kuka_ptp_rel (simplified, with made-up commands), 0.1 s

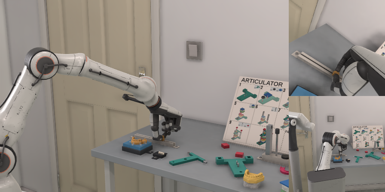R joints 36 24 91 20 37 -55, 667 -336 20, 3 0 -100, 98 -19 3, 0, tips 24 50 155, 26 80 157, 9 62 95, -14 57 85, -30 58 77. Torso joints 368. Base. Camera -1021 -1175 692, 85 47 -25, 47 -88 -2

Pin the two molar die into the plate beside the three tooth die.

PTP_REL {A1 0.04, A2 -0.06, A3 -0.17, A4 -0.21, A5 0.26, A6 0.08}
SET_middle({middle_x 0.0, middle_y 0.0, middle_z -1.3})
SET_ring({ring_x 0.8, ring_y 0.3, ring_z -1.2})
SET_little({little_x -0.2, little_y 1.4, little_z -1.0})
